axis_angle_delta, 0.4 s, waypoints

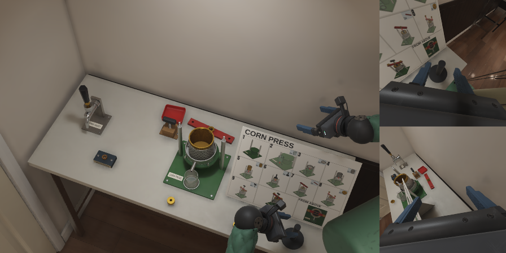R 706 -219 1136, 73 38 -57, 46 -89 -1, 110. L 414 -63 962, 1 -76 -64, -100 -1 0, 56. Base. Camera -145 404 2482, 56 -12 -82, -23 -97 -1

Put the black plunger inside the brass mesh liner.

right position: 0.1 0.0 0.0
left position: 0.2 -1.9 -2.8; gripper: 4.1
base: 0.0 0.0 0.0
